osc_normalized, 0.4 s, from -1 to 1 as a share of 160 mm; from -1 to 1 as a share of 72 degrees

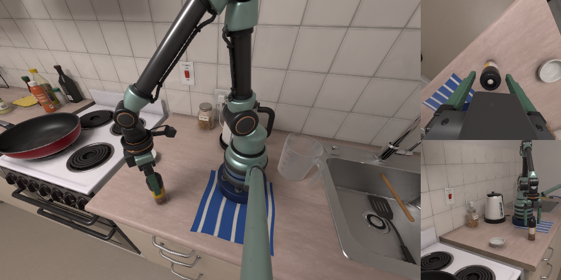R 252 152 112, -1 0 -100, 71 -70 0, 70. Camera 5 379 516, 22 -73 -64, -96 -29 0

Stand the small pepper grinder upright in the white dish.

[0.000, 0.001, -0.003, 0.000, 0.000, 0.000, 0.24]
